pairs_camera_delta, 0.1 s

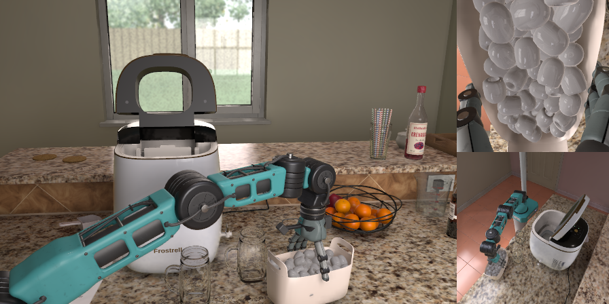R 201 273 979, 0 97 25, -39 -23 89, 106, tips 0 -64 121, 19 60 122, 0 62 123, -19 61 123. Camera 600, 0 -97 -25

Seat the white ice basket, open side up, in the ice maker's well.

position x=-6 y=-37 z=-13 rotation rx=+0.8 ry=+0.8 rz=-1.2 grip=-10 thumb thumb_x=+0 thumb_y=+37 thumb_z=+6 index index_x=+0 index_y=-22 index_z=+4 middle middle_x=+0 middle_y=-19 middle_z=+5 ring ring_x=+0 ring_y=-20 ring_z=+5
